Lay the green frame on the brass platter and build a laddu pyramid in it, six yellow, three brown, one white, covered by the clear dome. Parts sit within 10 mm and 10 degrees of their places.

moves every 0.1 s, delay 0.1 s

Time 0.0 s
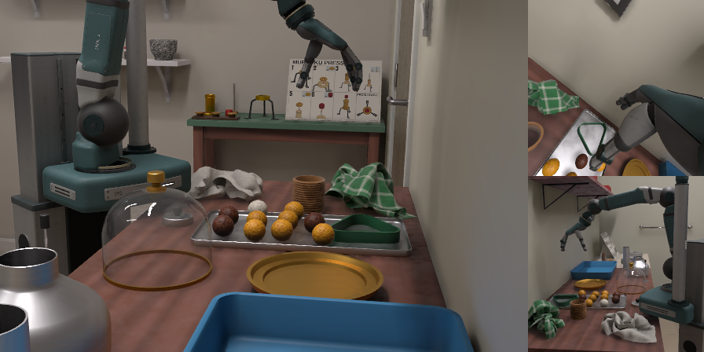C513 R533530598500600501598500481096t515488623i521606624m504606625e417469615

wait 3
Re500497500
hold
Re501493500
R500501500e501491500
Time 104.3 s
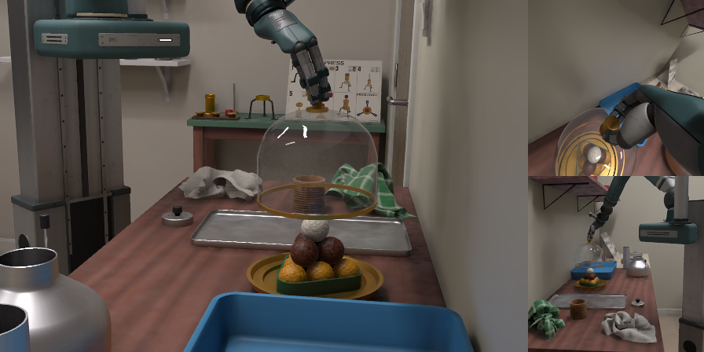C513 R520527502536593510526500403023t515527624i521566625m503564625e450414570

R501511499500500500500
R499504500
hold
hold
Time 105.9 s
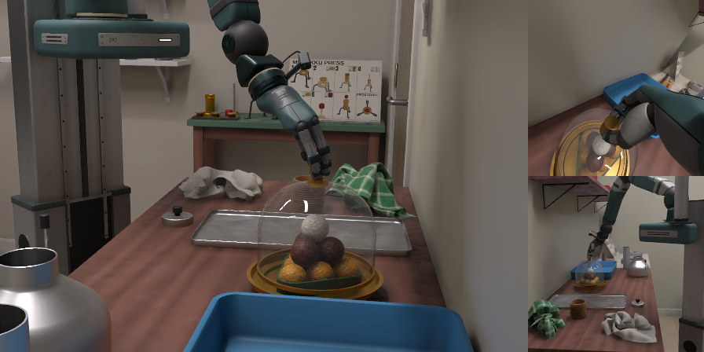C513 R521556502536593510526500403023t515527624i521566625m503564625e459433559

R499505500m501494497
hold
hold
hold
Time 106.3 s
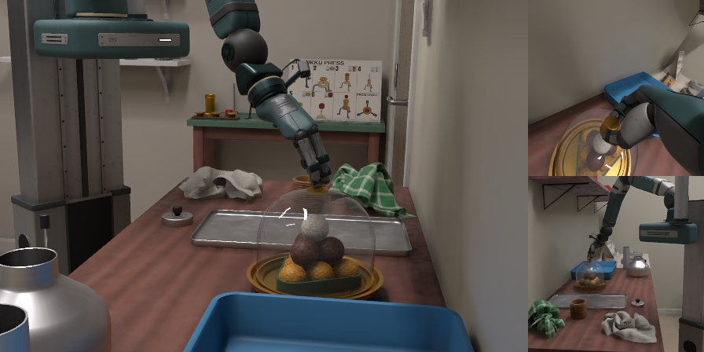C513 R521558502536593510526500403023t515527624i521566625m504564625e460436559

hold
R500500501t500508499i500495499m500495499
Rt500503500i500498500m500498500
R500499500t500499500i500501500m500501500
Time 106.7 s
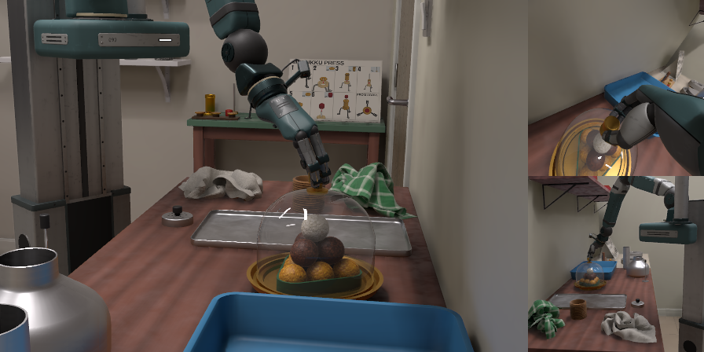C513 R521558502536593510526500403024t514526624i521566625m504564625e460436558

R500497500t500497500i500504500m500504500
R500497500t500496499i500505499m500505499
R500496500t501484499i500517500m500516500
R499490500t501480499i500520500m500521500
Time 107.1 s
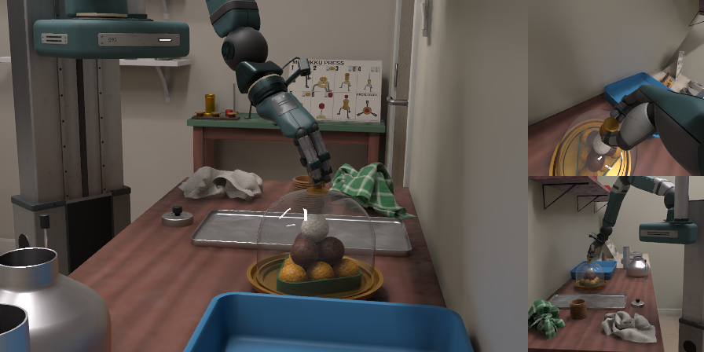C513 R521557502536593510526500403030t514523624i521569625m504567625e460435559

R499482501t501484500m500518500
R495474506498498500500t500493500m500510500
R490471511495496500500
R484475517491493500500
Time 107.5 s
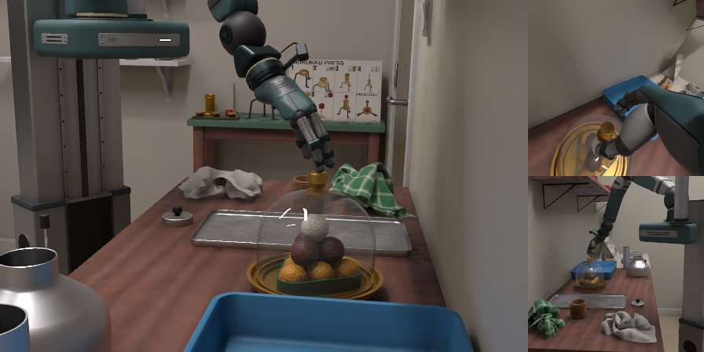C513 R519549503536593508528498404069t515505624i521589625m504588625e458430561

R480482522487491501500
R479489524485490501500
R479493524485490501500
R479495525486491501500
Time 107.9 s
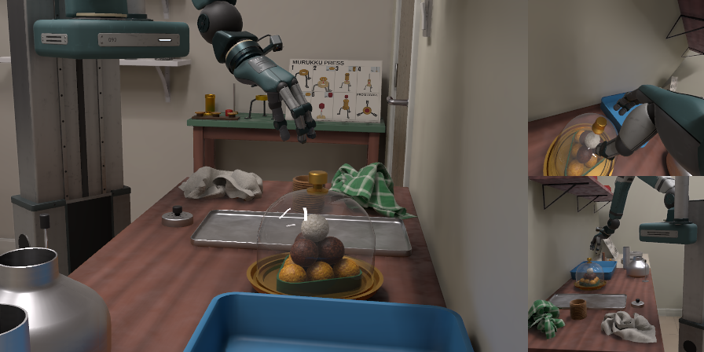C513 R511542511535594495539481410069t515505624i521589625m504589625e454420566

R478496526487492502500
R480496522491495501500
R485498517496498501500
R492499509499499500500
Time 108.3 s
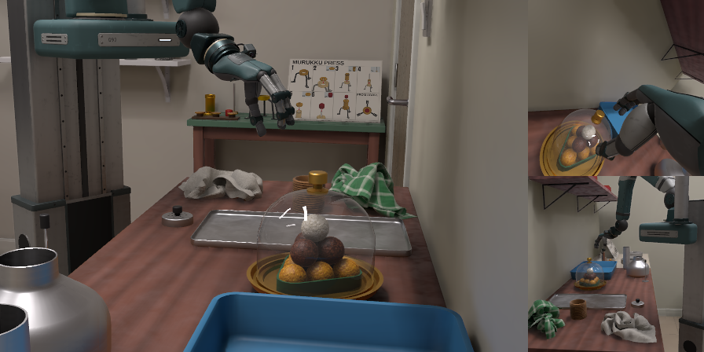C513 R502540520534592483547468418069t515505624i521589625m504589625e452417568

hold
hold
hold
hold
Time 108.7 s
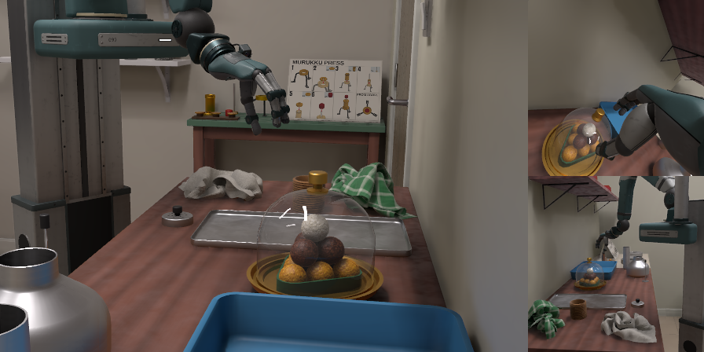C513 R501540522534592483548467418069t515505624i521589625m504589625e452416568

hold
hold
hold
hold
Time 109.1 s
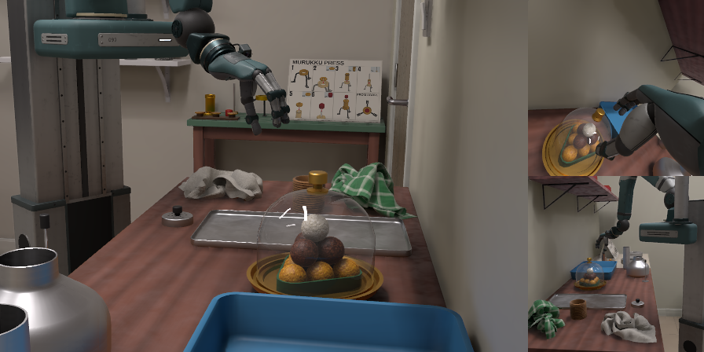C513 R501540522534592483548468418069t515505624i521589625m504589625e452416568

hold
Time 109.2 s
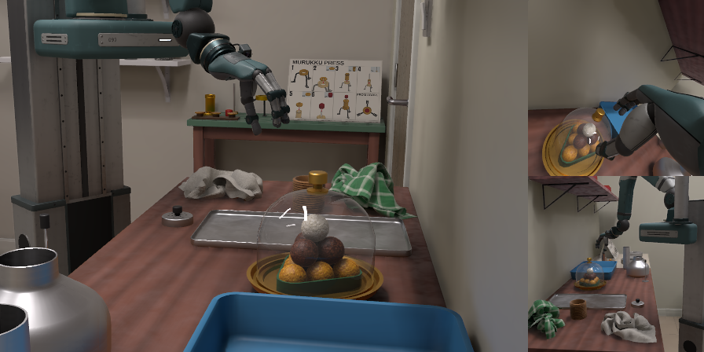C513 R501540522534592483548468418069t515505624i521589625m504589625e452416568

hold
hold
hold
hold
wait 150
done
